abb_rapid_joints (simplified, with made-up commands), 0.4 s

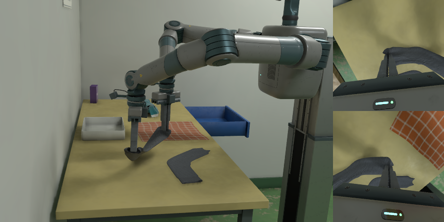R joints 98 21 -119 105 -90 63 -37, 562 -77 235, 1 0 -100, -88 -48 -1, 3. L joints 96 23 -120 75 102 -64 41, 723 180 236, 3 1 -100, -12 -99 -1, 4. Torso joints 785. Base. Camera 828 1478 708, -17 -96 -24, -99 16 4
T_ROB_R: MoveAbsJ [98.2,21.3,-119.2,104.9,-89.5,62.6,-37.4], v10, fine, tool0;
T_ROB_R: g_MoveTo 3.3;
T_ROB_L: MoveAbsJ [96.1,23.1,-120.4,74.6,101.9,-63.7,40.7], v10, fine, tool0;
T_ROB_L: g_MoveTo 3.7;
Set_torso [785.2];
Set_base [0.0,0.0,0.0];

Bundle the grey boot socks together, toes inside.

T_ROB_R: MoveAbsJ [99.2,21.2,-120.7,117.8,-95.5,61.7,-32.4], v200, fine, tool0;
T_ROB_R: g_MoveTo 0.0;
T_ROB_L: MoveAbsJ [101.6,33.7,-125.7,100.9,94.1,-59.6,66.2], v300, fine, tool0;
T_ROB_L: g_MoveTo 0.0;
Set_torso [787.1];
Set_base [0.0,-0.1,0.0];
